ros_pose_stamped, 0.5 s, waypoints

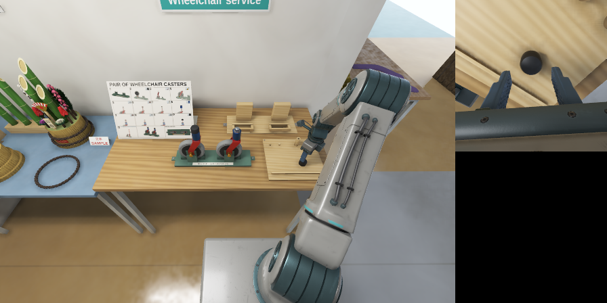R 569 -221 65, 0 0 -100, 68 -73 0, 53. Base. Head 0 51. Camera 0 150 798, 63 0 -78, 0 -100 0
pose: {position: {x: 0.5688, y: -0.2213, z: 0.0646}, orientation: {x: 0.931, y: 0.366, z: 0.001, w: 0.000}}
gripper: {position: 0.0533}
base: {forward: 0.0000, left: 0.0000, turn_left: 0.000}
head: {pan: 0.000, tilt: 0.890}

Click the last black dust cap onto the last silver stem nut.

pose: {position: {x: 0.5687, y: -0.2210, z: 0.0204}, orientation: {x: 0.931, y: 0.365, z: 0.001, w: 0.000}}
